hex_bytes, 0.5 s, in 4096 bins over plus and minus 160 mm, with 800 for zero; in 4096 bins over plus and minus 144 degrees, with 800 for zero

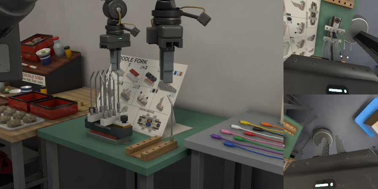R 56 197 968, -1 100 0, 17 0 -99, 28. L -95 277 1522, 0 100 0, -67 0 -74, 4. Base. Camera 549, 0 24 97, 100 0 0

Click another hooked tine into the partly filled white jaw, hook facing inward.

800800800800800800BF18027EE87E800800800FF6800800800
